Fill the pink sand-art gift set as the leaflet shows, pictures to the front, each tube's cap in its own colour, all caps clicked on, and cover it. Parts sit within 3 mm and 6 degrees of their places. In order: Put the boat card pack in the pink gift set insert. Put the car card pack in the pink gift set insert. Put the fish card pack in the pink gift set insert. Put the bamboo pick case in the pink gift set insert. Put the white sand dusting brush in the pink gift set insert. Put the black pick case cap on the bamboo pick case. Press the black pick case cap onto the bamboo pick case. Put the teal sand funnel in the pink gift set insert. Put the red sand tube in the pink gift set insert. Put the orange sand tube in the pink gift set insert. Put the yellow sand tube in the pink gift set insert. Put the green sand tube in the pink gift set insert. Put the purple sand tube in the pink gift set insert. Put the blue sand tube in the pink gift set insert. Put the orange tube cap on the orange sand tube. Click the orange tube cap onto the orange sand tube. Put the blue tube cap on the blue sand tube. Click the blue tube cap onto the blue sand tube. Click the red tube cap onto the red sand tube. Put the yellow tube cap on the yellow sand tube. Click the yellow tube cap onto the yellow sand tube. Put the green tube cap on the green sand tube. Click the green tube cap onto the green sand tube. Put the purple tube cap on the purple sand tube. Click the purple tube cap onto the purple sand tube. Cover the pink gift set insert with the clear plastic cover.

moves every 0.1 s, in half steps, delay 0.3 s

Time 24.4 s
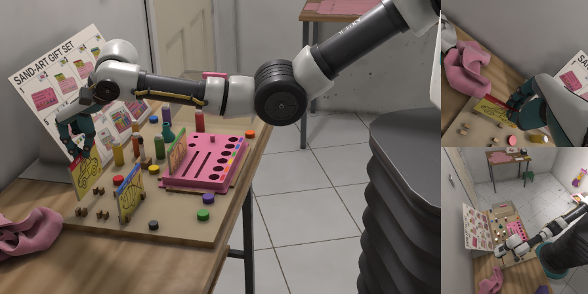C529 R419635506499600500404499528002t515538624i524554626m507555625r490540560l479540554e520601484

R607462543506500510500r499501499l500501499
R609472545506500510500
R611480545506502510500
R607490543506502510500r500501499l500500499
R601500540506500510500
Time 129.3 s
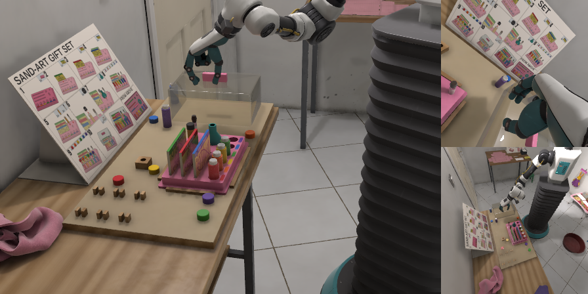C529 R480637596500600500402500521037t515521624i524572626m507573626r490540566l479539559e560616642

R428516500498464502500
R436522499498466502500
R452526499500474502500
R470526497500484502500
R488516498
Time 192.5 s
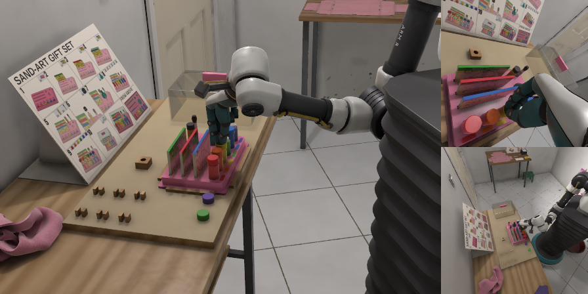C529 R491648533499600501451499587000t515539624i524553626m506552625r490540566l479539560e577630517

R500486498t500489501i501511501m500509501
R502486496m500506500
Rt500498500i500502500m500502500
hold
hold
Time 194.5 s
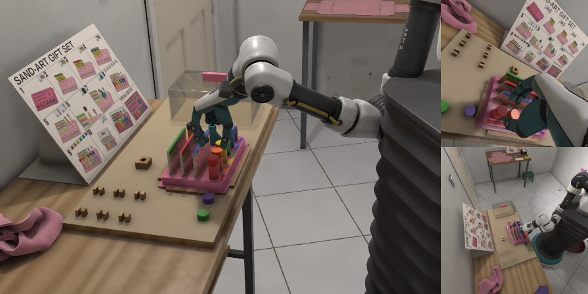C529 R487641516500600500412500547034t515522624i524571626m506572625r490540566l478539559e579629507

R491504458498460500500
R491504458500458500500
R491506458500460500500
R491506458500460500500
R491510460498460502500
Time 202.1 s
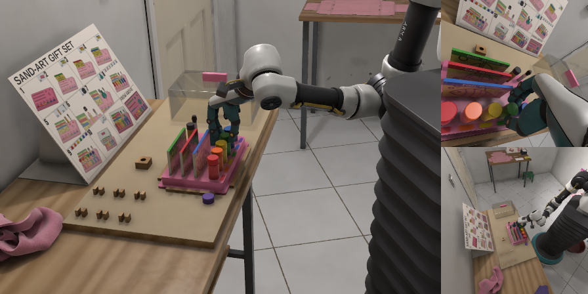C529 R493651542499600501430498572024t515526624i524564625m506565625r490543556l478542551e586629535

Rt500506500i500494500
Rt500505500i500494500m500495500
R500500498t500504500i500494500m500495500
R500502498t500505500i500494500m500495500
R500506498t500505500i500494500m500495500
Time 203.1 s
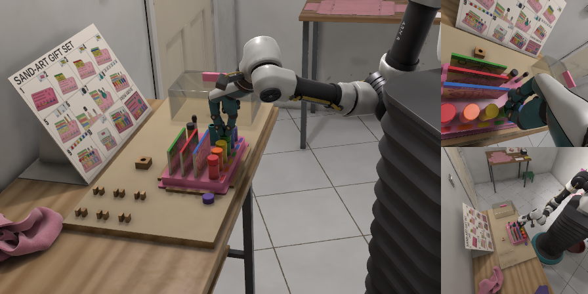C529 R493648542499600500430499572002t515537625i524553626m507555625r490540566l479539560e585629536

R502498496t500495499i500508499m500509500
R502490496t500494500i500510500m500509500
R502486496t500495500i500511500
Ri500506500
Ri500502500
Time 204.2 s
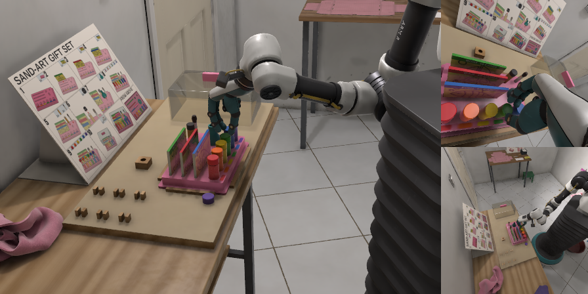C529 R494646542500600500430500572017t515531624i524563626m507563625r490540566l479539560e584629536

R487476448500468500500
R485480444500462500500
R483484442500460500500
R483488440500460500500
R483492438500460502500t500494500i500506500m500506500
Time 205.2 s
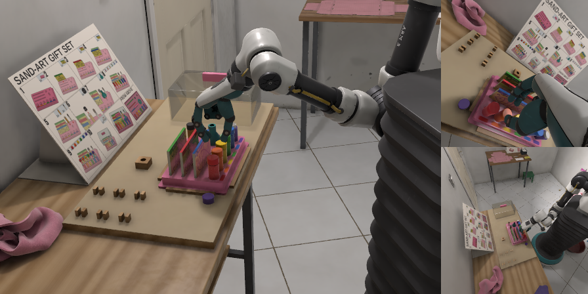C529 R487641520500600500405500532028t515526624i524568626m507568625r490540566l479539560e580630518

R487528448498460500500
R489538458498460500500
R493544468500462500500
R496546482500472500500
R498538490500484500500
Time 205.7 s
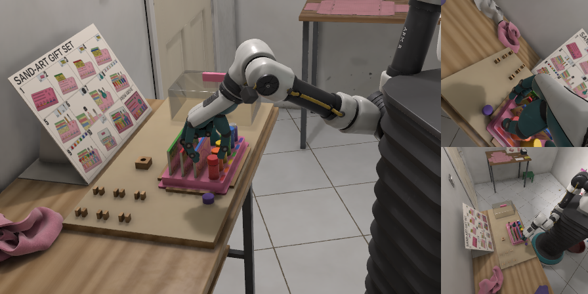C529 R484644508500600501400500500037t515521624i524573626m507573625r490540566l479539560e579630512

R502524494498492502500
R502508496
R502498498500500500500
hold
hold
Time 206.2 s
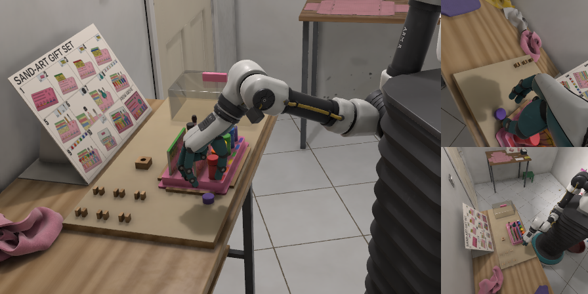C529 R482655502500600500403500475037t515521624i524573626m507573625r490540566l479539560e580630514

hold
R502510500
R504524502
R504538502
R502542500t500501500i500499500
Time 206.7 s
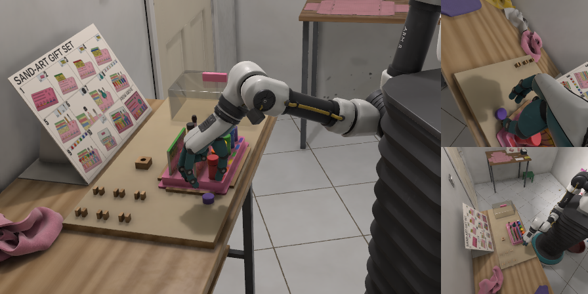C529 R482655502500600500403500475037t515521624i524573626m507573625r490540566l479539560e580630514

R500540498t501506499i499497499m499497499r500500499l500500499
R502532498t500505500i500495500m500495500r501500500
R502516498t500504500i500495500
Rt500503500i500496500m500496500r500500501
R500498498t500503500i500495500m500495500l500500501
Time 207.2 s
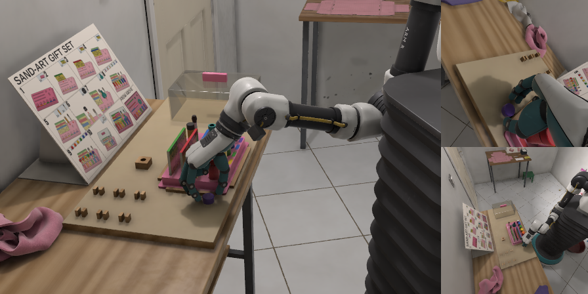C529 R482665502500600500403500475032t515524624i523571625m506571625r490540566l479539559e583631515

Rt500503500i500495500m500495500
Rt500503500i500495500m500495500
Rt500502500i500499500m500499500
Rt501507498i499498499m500498499r500500498l501501498
Rt501512497i499496498m500496498r500500497
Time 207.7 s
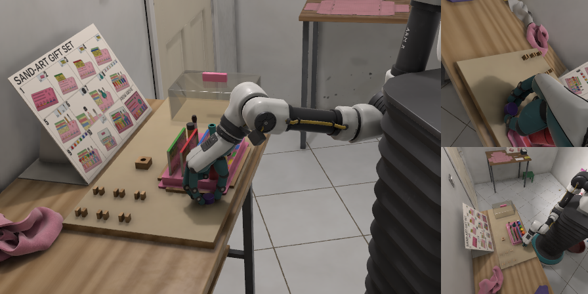C529 R482667502500600500403500475022t515528624i524564626m507564625r490540566l478539560e583631515

Rt501512496i499495498r500500497l501500497
R500488498t501512497i499493498m499494498r500500497l501500497
R500472498r500500497
R500446500500504502500r500500497l500500498
R502418504500508502500r500500497l500500498
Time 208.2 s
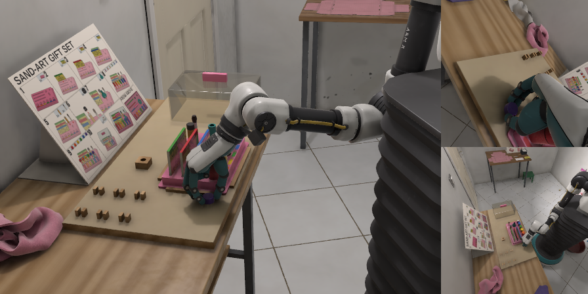C529 R483667502500600500403500475019t515530624i524564625m507564625r490540563l479539557e583631515

R506406512500518500500
R509410524500528500500r500501497l500501498
R513424538500536500500
R515438552500538500500
R519452564500538500500t500512497r500501499l500501498
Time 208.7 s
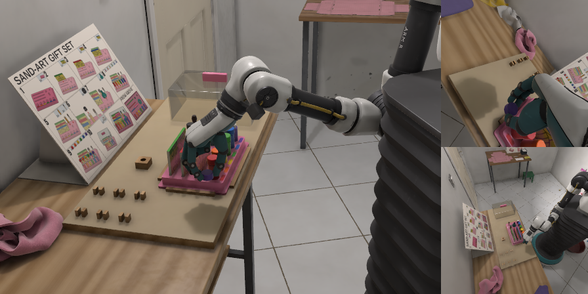C529 R483650504499600500401499484019t515529624i524563625m506563625r490540559l479540554e581630514

R520464572500538500500
R522474577500540500500
R522484577502540500500t501512497r499501499
R524490579502538500500
R522498577500538500500
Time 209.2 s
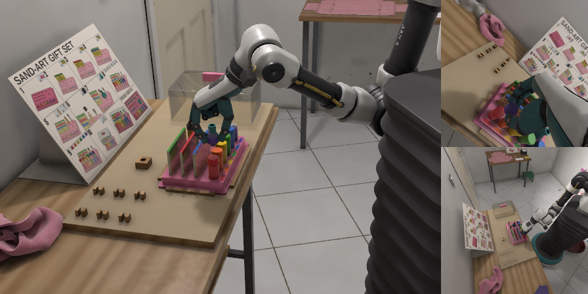C529 R487638519499600500401499516019t515529624i524563625m506564625r490541557l478541551e580630522

R522502579500538500500
R522508577500538500500
R522510577502538500500
R522514577502540500500
R520522574500534500500
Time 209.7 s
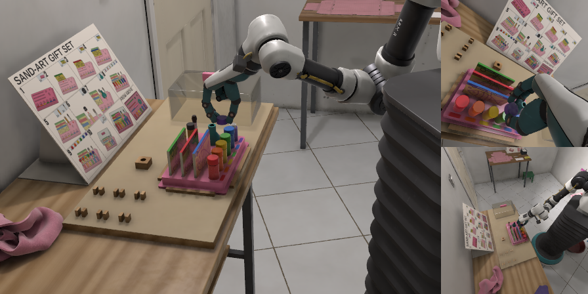C529 R492637538498600500411499545019t514529624i524563625m506564625r490542556l478541551e584627543

R518528566500526500500
R515532548500516498500
R507536524
R502528504
R500514496502500500500
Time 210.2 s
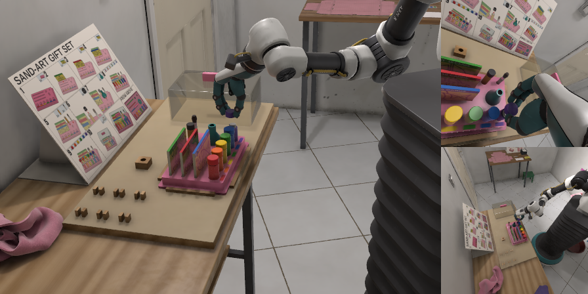C529 R497642557498600501428498569019t514529624i524563625m506564625r490542556l478541551e589616565

hold
hold
hold
R498498496
R496500494
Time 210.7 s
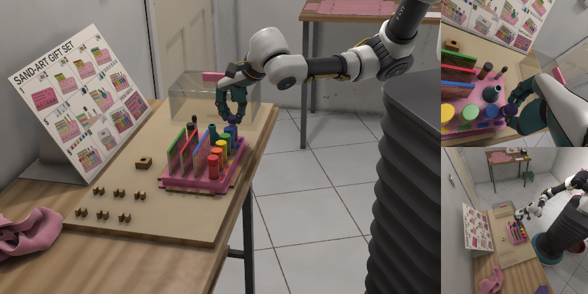C529 R498648560499600501430498572019t514529624i524563625m506564625r490542556l478541551e592616566

R498506494
R500512496
R500514498
R500512498t501509498i499496499m500495498r500501500
Rt500503499i500499499m500498499
R500502498t500499500i500501500m500501500r500499500
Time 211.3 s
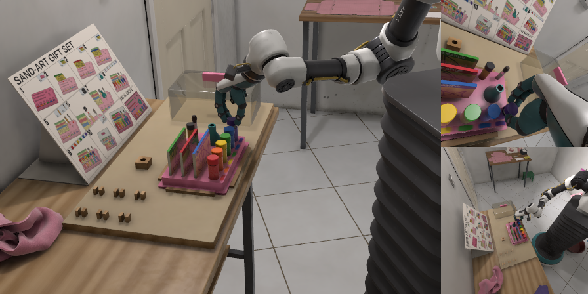C529 R498649560499600501430498572019t514529624i524563625m506564625r490542556l478541551e592617564

Rt500497500i500503500m500504500r500499500
R500498498t500497500i500504500m500504500
R502482496498500500500
R502468496498500498500t501505500i500496500m501495500r500499510l501498509
R502470496t501505500i500497500m501495500
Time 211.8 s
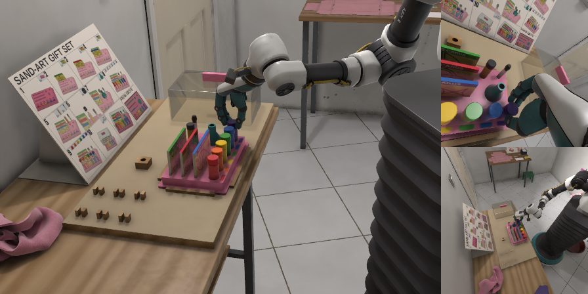C529 R498651560499600501430498572022t514528624i524564625m506564625r490542556l478541551e592618563

Ri500496500m500495500
Rt500504500i500496500m500495500r500500502l500500502
Rm500495500
R500500498t500503500i500496500m500495500
R500504498t500503500i500496500m500495500
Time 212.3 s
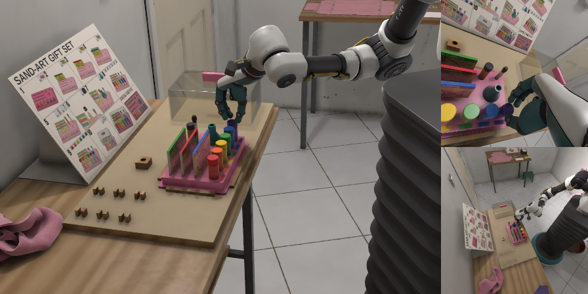C529 R498647559500600500430500572018t515530624i524564625m507563625r490541566l479539559e591616566

R500510498t500503500i500496500m500495500
R500514498t500504500i500496500m500495500
R500524496t500504500i500496500m500496500
R502530496t500495500i500507500m500511500
R502518496t500494499i500510500m500514500
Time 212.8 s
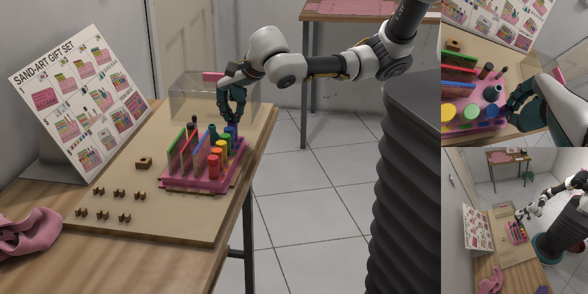C529 R498648560500600500430499572006t515535624i524557625m506554625r490540566l479539560e591616565

R504502498t501493500i500512501m500516501
R502490498t501492501i501511502m500511502
R500486498498500498500t500498501i501508502
R500486498t500501501i501503501m500498501
Rt500502500i500497500m500495500
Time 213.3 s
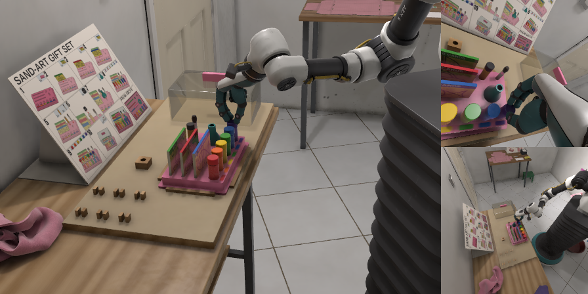C529 R498648559499600501430499572012t515533623i523559624m506561624r490540566l479539560e592616565

Ri500495500m500495500
hold
Ri500498500
hold
hold
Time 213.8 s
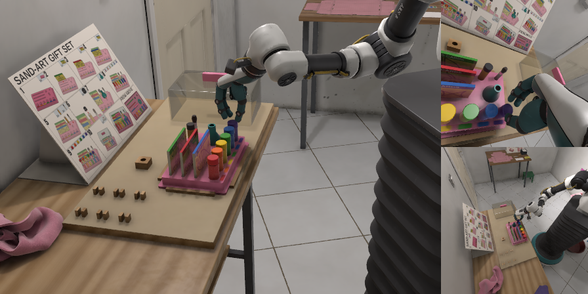C529 R498647560500600500430500572020t515530625i524566626m506565626r490540566l479539560e591615567

R498498498
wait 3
R496488512500504500500
R493476528500508500500
R491470546502520500500
R489470556500532500500
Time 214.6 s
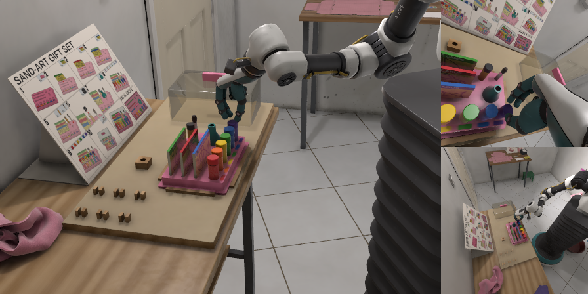C529 R498647560500600500430500572018t515531624i524563626m506563626r490540566l479539560e591615567

R487472562500538500500
R487470564500540500500t500496500i500504500m500504500
R487472564502540500500
R487474564502540500500
R487476564500540498500
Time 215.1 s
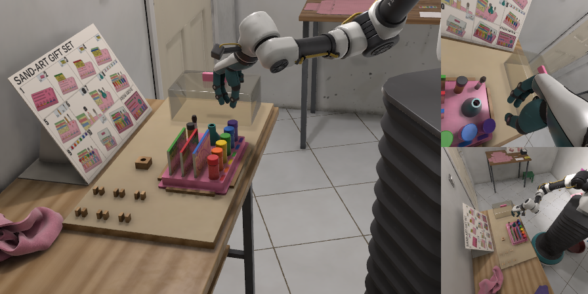C529 R496642569500600499443500582018t515531624i524563626m506563626r490540566l479539560e585604578

R488476566500540498500
R489476564502540500500
R489478564502540500500
R489478564500540500500
R488480566500540500500
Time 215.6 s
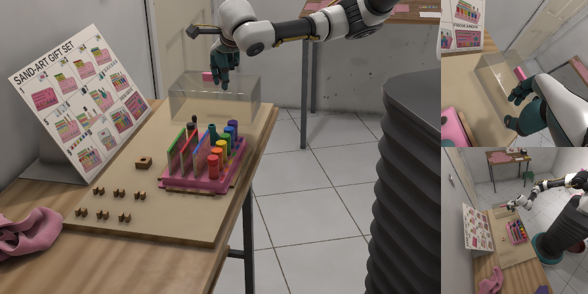C529 R493635588500600499477501597026t515527624i524567626m506567626r490540566l479539560e577595583

R486480568502540500500
R488484566502538500500
R491490556502528500500
R493496542502516500500
R497498524
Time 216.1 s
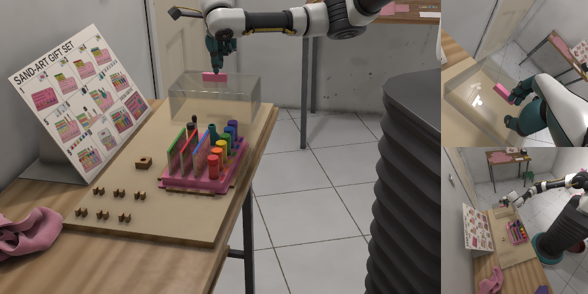C529 R490631603500600499509501600026t515527624i524567626m506567626r490540566l479539560e567595580

hold
hold
hold
hold
hold
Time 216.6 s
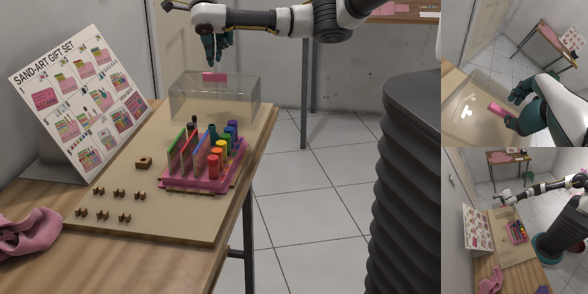C529 R487630615500600500526500597026t515527624i524567626m506567626r490540566l479539560e561595576

hold
R502496498
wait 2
R504506498
R506520498500502500500
R504536498
R502542498t500501500i500498500m500499500
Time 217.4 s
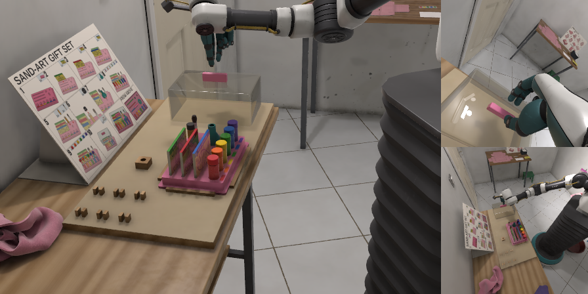C529 R488630615500600500525500597026t515527624i524567626m506567626r490540566l479539560e561595576

R502538498t500505499i499496499m500497499r500500499l500500499
R502530498t500505500i500494500m500495500r500499500l500499500
R502516496i500494500m500495500r500499500l501500500
Rt500502501i500495500m500495500r500500501
R502496498t500503500i500494500m500495500r500501500
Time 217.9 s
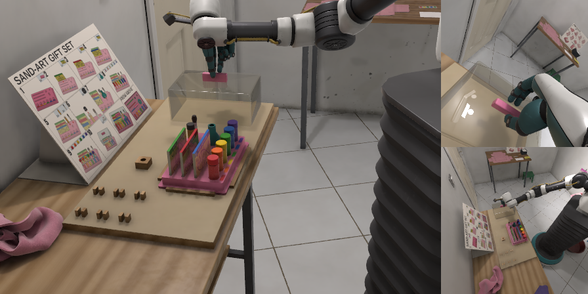C529 R488639615500600500526500596021t515529624i524564625m506565625r490540566l479539559e561599574

Rt500504500i500499500m500495500
Rt500503500m500497500
Rt500505499i499496499m500498499r500500499
Rt501509497i499493498m500497498r500500497l500500498
Rt501512496i499492497m499495497l500500497
Rr500500497
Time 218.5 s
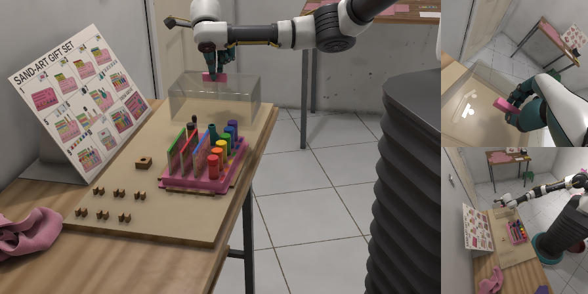C529 R488641615500600500526500596011t515533625i524559626m506559626r490540566l479539560e561600573

R502486496t501512496i498492497m500494497r500500497l500500497
R502470492i498492498r500500497
R500448482500492500500r500500497l501501498
R499432464502478500500m499494498r500500497l501501498
R499426448502468500500
R499432440502462500500r500501497l500500498
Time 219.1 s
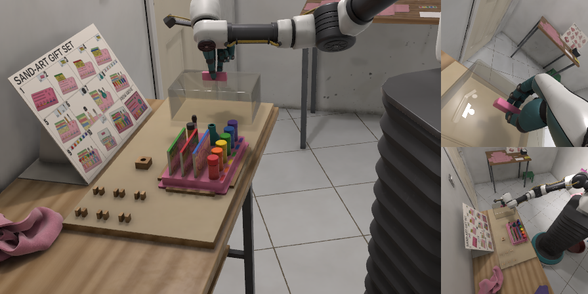C529 R488639614500600500526500596010t515534624i524558626m507558625r490540561l479539555e562599574

R497440438502460500500
R497446438502460500500
R497450436502460500500r499501499l500501499
R496450434502460500500
R496452432502460500500
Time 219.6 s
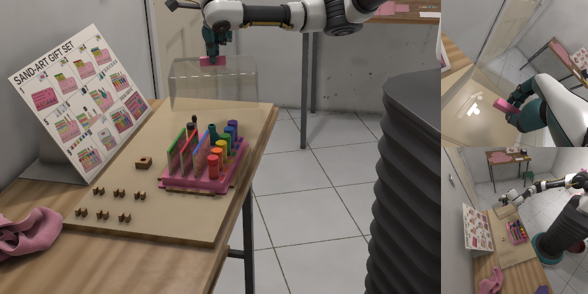C529 R487624603500600502500498600010t515533624i524558626m506558625r490541557l479540552e567592582

R496454432502460500500r500502499l500501499
R496456428502460500500
R496458428500460500500
R494460428500460500500e494496500
R494462428502460500500
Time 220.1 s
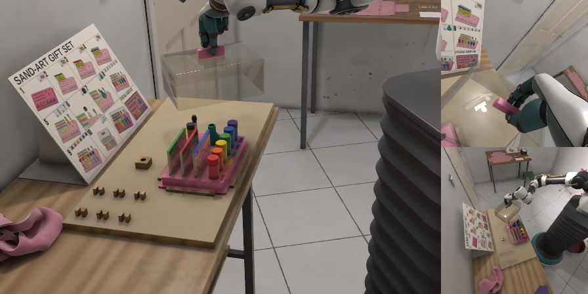C529 R487612587498600504466495594010t515533624i524558626m506558625r490542556l478542551e571582589

R492466424502460500500
R492468422502460500500
R492474418502460500500
R494478420504460500500
R494486418504460500500
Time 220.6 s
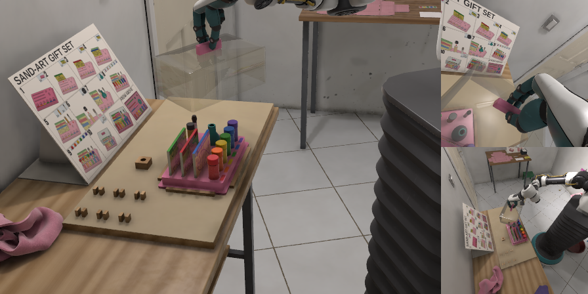C529 R486603570497600505437494577010t515533624i524558626m506558626r490543556l478542550e569586586

R496494420502460500500
R496510422502460500500
R496530428502460502500
R497558442502466502500
R499586462502476500500
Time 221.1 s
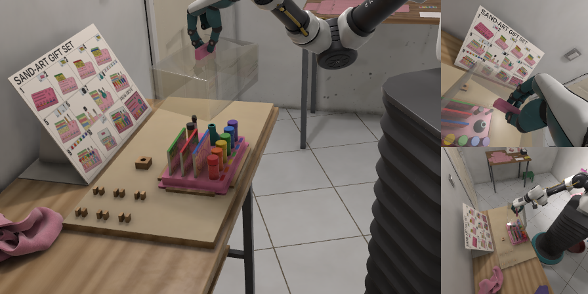C529 R484600551495600506414493551010t515533624i524558626m506558626r490543556l478542550e560608563

R502602482502488500500
R502604492
R502588496
R502564496
R500536498
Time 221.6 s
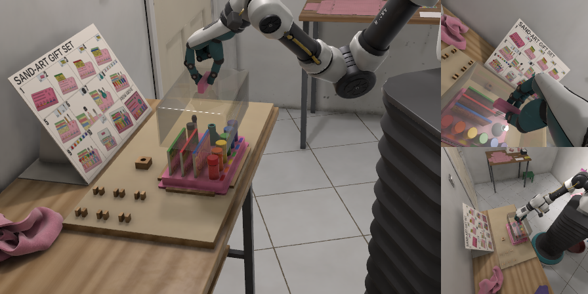C529 R483614539493600506405492529010t515533624i524558626m506558626r490543556l478542550e569620550

R500514498
hold
hold
hold
hold
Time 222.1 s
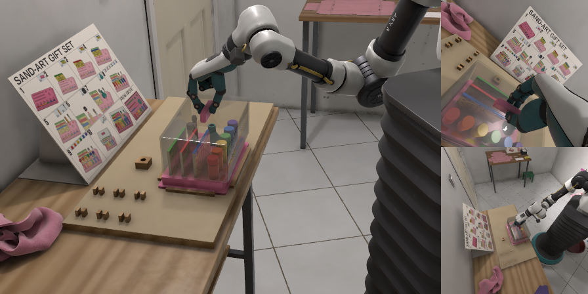C529 R483631539493600506404491528010t515533624i524558626m506558626r490543556l478542550e578624547

R502496498500500502500
R502496498498500504500
R502496498498502506500
R500498498
R502502498
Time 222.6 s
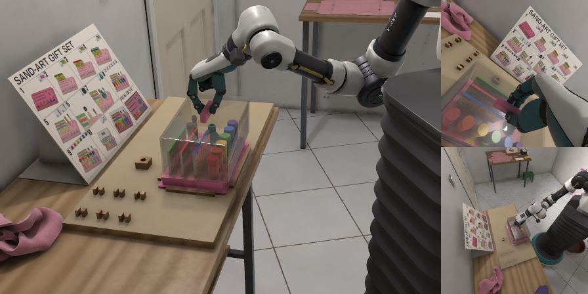C529 R483631539493600506404491528010t515533624i524558626m506558626r490543556l478542550e579624548

R502504498
R502504498
R502504502
R502502506500500502500
R502502508498500502500
